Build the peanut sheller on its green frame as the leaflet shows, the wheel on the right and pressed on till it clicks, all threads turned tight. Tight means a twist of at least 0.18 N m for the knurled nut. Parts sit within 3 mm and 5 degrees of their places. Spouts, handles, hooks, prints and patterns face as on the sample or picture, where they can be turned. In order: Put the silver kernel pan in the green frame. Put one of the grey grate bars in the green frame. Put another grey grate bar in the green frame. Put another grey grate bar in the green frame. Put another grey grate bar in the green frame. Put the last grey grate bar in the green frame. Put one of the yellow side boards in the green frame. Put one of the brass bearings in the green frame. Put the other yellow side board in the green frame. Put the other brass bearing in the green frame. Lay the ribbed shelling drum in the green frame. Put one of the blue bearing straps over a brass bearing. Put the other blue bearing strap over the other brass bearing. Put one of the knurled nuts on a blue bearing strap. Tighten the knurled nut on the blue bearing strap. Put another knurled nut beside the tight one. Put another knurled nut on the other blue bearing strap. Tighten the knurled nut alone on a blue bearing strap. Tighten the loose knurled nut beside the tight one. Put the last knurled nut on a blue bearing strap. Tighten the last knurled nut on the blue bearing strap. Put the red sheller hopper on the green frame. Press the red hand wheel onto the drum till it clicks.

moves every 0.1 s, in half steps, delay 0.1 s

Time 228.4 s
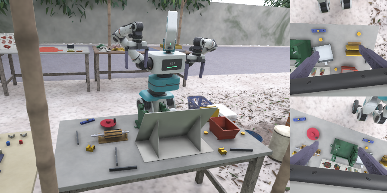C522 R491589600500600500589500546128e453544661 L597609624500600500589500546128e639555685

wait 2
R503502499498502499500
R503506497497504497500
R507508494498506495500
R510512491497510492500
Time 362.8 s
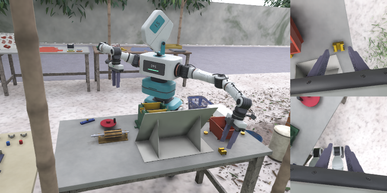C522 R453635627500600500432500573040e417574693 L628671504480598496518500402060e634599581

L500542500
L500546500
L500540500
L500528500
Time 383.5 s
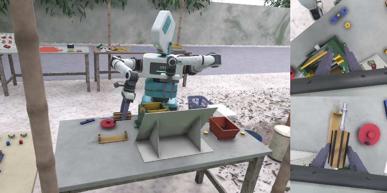C522 R477650536480598493470501595054e457582608 L550640594500600499598500479039e625570603

R569440549 L520550564502562501500
R572450550 L522558563501562498500
R575460554 L522558565501562498500
R578472559 L520558564502562501500
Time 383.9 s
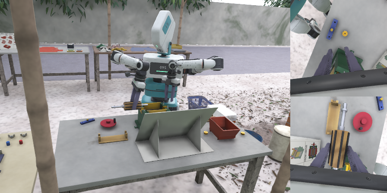C522 R492637547480598493470501596054e458574610 L555651608500600500576500435039e629576602

R581484561 L519560559500560500500e499526491
R582496559 L514560546500546500500
R580504558 L509558532500530500500
R578516557 L505546515502514501500
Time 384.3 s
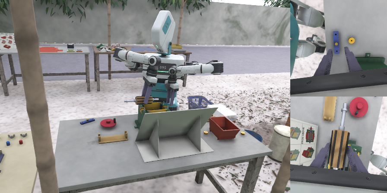C522 R510633560480598493470501596054e463569610 L558664621500600499541500409039e629582600

R574528553 L501530503
R552544538 L500516500500500500500
R528554522
R510548508 L500500500
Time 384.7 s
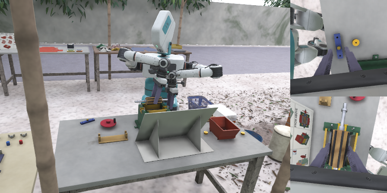C522 R525640572480598493470501596054e470570608 L559672623500600500535500406039e628587598

R502530501500500500500
R500514500
hold
R500498500
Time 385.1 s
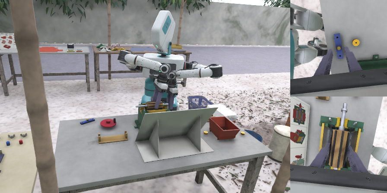C522 R526648573480598494470500596054e471573607 L559672623500600500535500406039e628587598

hold
L500502500
L500514500
R500500500 L500530500
R500508500 L498542499
R500518500 L500548500
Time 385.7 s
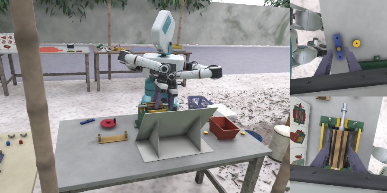C522 R526648573480598494470500596054e471573607 L559675623500600500535500406039e627589598

R500520500 L501542498
R502520501 L500530500500500500461
R501518503 L500514500
R499516502 L500504500
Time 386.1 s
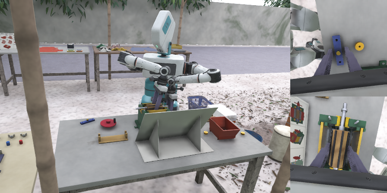C522 R526652573480598494470500596054e471575606 L559684623500600500535500406039e626595596

R498508499 L500500500
R500502500
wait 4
R500502500500500500512
hold
hold
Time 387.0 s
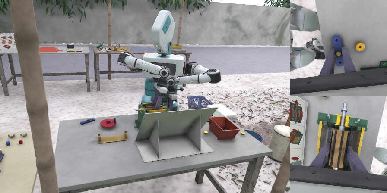C522 R526654573480598494470500596054e471576606 L559684623500600500535500406021e626595596

hold
hold
hold
R500492500 L500492500
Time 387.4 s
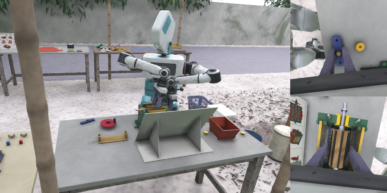C522 R526654573480598494470500596066e471576606 L559684623500600500535500406021e626595596

R500478500 L500478500
R500460500 L498460495500506500500
R500448500e502470512 L493444484500516500500
R483448500500498500500 L491430468500530500500
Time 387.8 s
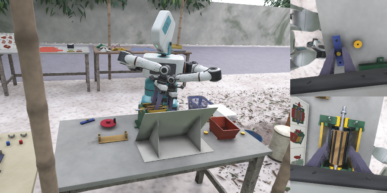C522 R526648573480598494470500596066e471574607 L558678622500600500531500405021e627592597

R452454500503494499500 L487422456500546500500
R422466501503492497472 L482418448500556500500e504458512
R404482503504492495500 L481416445498560499500
R398496502504490495500 L483418446498560499500
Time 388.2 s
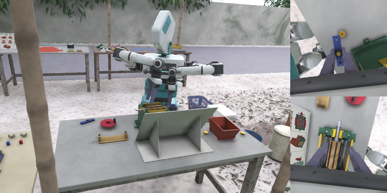C522 R513639573482598494466500594064e461569611 L555660612500600500496500400021e629583599

R396508502503488497500 L484422444500560500500
R396518502503490497500 L482430443500562500500
R398524502504490495500 L480440442498564499500
R399526500503490497500 L480452442498564499500e476492495
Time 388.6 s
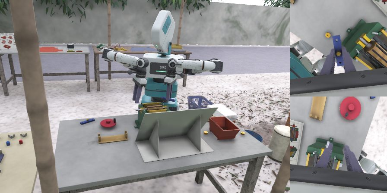C522 R490642573487599495458499591038e441573619 L552643599500600501451500413021e628579600

R400528501503490497500 L481464441498562499500e474496494
R400528501503490497500 L483474441498562499500e475502492
R398528502501490496500 L482480443499562502500e473506491
R400528501501490496500 L483494450499554502500e477508493
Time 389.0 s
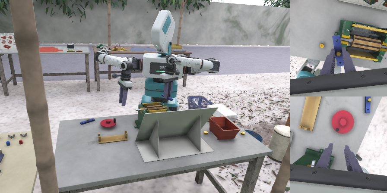C522 R468648573490599497451498587038e426580630 L548635586500600501416501446021e622578598

R400530501503488497500 L489514463498540499500
R400528501503488497500 L494526476498526499500
R398528502501490496500e473520541 L497528490
R400528503501490496500e478514539 L500520500
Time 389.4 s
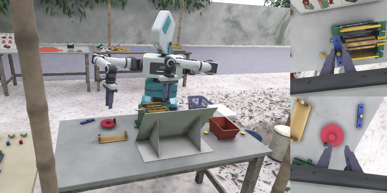C522 R445654573494600498444498583038e417587641 L546639579500600501405500470021e618581597

R400528501501490496500
R400528501501490496500 L500502500
R400530501501488496500
R414534500501490496500
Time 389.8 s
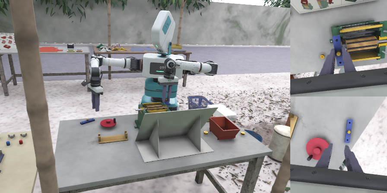C522 R423661573498600499437499578038e413591647 L546641579500600500405500470021e618583596

R435540500501494498500
R461542500500496500500
R485536500
R498524499
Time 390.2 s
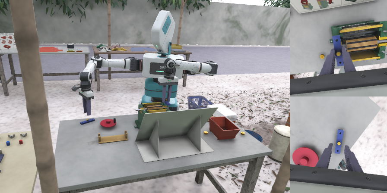C522 R410670573501600500434500575038e412595648 L546641579500600500405500470021e618583596

hold
hold
hold
R502514501
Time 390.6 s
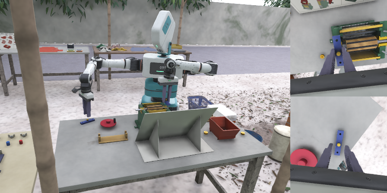C522 R410672573500600500434500575038e412596648 L546641579500600500405500470021e618583596

R502532501
R499546502
R500548500
R500542500 L500506500
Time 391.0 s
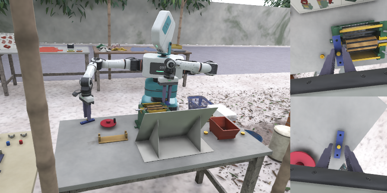C522 R410679573500600500434500575038e412598647 L546641579500600500405500470021e618583596

R500530500498500499462 L500512500
R500514500 L500514500
R499504502 L500512500
hold
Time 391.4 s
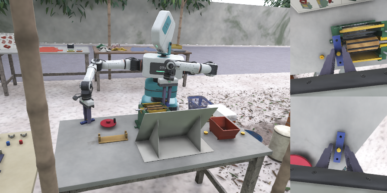C522 R410685573500600500434501575032e412600647 L546643579500600500405500470021e618584596

hold
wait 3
L502508501
L504514501
L502518501
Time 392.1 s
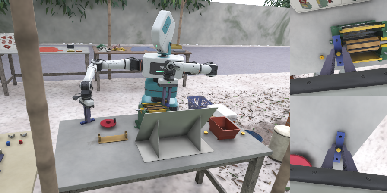C522 R410685574500600499434501575022e412600647 L546644579500600500405500470021e618585596

L502518501
L503516499
L503514499
hold
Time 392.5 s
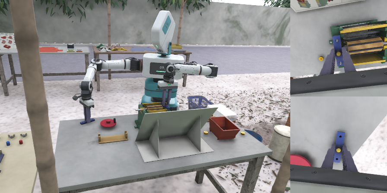C522 R410685574500600500434501575022e412600647 L546648579500600500405500470021e619587596

hold
L502500501
hold
L502500501500500500510
L502500501500500500509
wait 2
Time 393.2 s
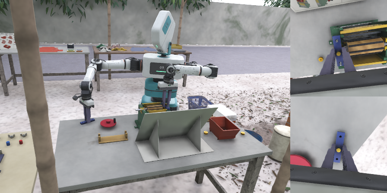C522 R410685574500600500434501575022e412600647 L546649579500600500405500470021e619587596

R500498500 L500498500
R500484500 L500484500
R503468499500498500500 L500468500
R522456498500492500500e501480498 L502456501498498499500
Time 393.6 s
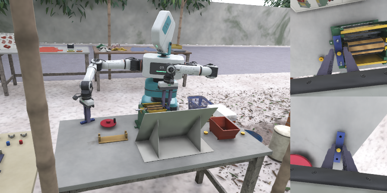C522 R410683573500600500434501575022e412599647 L546648579500600500405500470030e619587596

R545450496502484501500 L510452497500492500500
R569450493502476501500 L536468486500472500500
R587454492500472500500 L564490474500450500510e550488516
R595456493500468500500 L576504470500438500500
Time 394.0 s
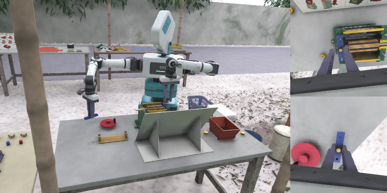C522 R420673573500600500425500567022e412595647 L550639578500600499408500461030e622583597

R595456493501468498500 L579510469500434500500
R595456493501468498500 L582516468500434500500
R596456491501468498500 L584520469500434500500
R595458493500468500500e526472463 L584520469501434498500e552508525
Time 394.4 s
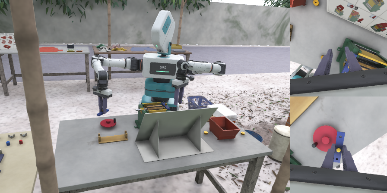C522 R441663571500600499411500546022e415591642 L567641571500600500438499421040e636584602

R594458492500468500500 L582520468501434498500e546506525
R594456492501468498500 L580520467500436500500e544510524
R595456493501466498500 L582522468500436500500e543512526
R596458491500466500500 L582522468500434500500e539510526
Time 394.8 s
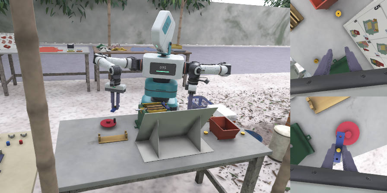C522 R462653570500600500403500523022e422585633 L586645564500600500485500401040e647586608

R594458492500468500500 L582520468500434500500
R594456492500468500500 L582520468501434498500
R594456490501468498500 L578524471499438497500
R594458492501468498500 L563532476498450499500
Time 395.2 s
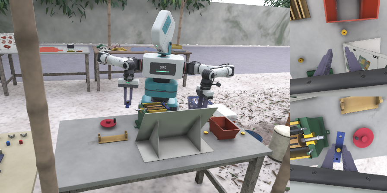C522 R484643569499600500400499497022e433580623 L604650558499600500536501407040e654589613

R591464493500470500500 L543540483500464500500
R576482494500474500500 L523538490501482498500
R552504493498482499500 L508530497
R525520497499492497500 L500516500
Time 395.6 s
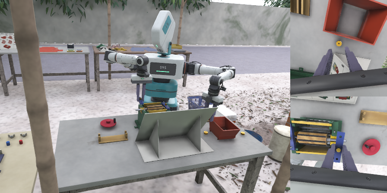C522 R503636567499600500403499474022e446576615 L615658554500600500561500420040e657593615

R506526500 L497504501
R500518500
R500506500500500500500 L500500500
hold
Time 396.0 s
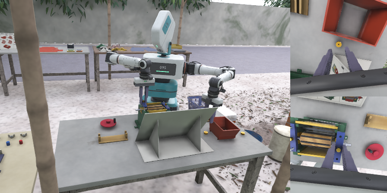C522 R506641567500600500404500471022e447578613 L615660554500600500560500420040e658593615

hold
L498516499
L500536500
L500558500e502514501
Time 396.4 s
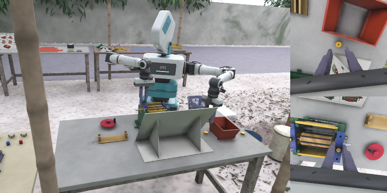C522 R506641567500600500404500470022e447578613 L615662554500600500560500420040e658594615

L500572500e502520501
L500574500e499522497
L500564500e499524497
R500506500 L500546500e500518500
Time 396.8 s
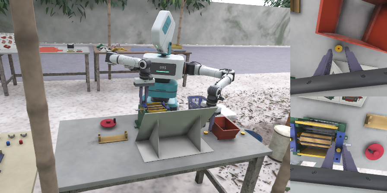C522 R506641567500600500404500470022e447578613 L615676554500600500560500420040e657598615

R497514501 L500532500499500502460
R497516501 L500516500
R500514500 L500504500
hold
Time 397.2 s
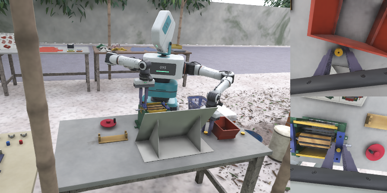C522 R506643567500600500404500470022e447579613 L615684554500600500560500420040e657601614

hold
hold
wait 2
R498508499
R496516499
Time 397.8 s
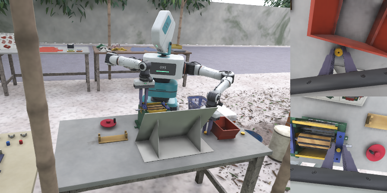C522 R506644567500600500404500470022e447579613 L615684554499600500560500420025e657601614

R496518499
R497516501
R497516501
R498514499
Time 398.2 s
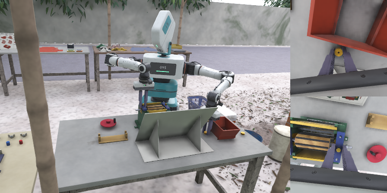C522 R506647567500600500404500470022e446581613 L615684554499600500560500420025e657601614

R498510499
hold
R498502499
hold
R498502499500500500510 L500498500
R498502499500500500509 L500486500
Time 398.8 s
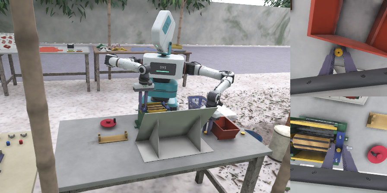C522 R506649567500600500404500470022e446582613 L615684554499600500560500420025e657601614

L498468499
L496446500501496498500
L490430503501490498500
L471430508500470500500
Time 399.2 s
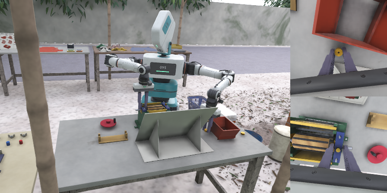C522 R506650567500600500404500470031e446582613 L615677554500600500561500421025e657599615

L449440514500448500500e485470490
Re502492501 L438452516500438500500e476470484
L438460516500436500500
L438466516502436501500
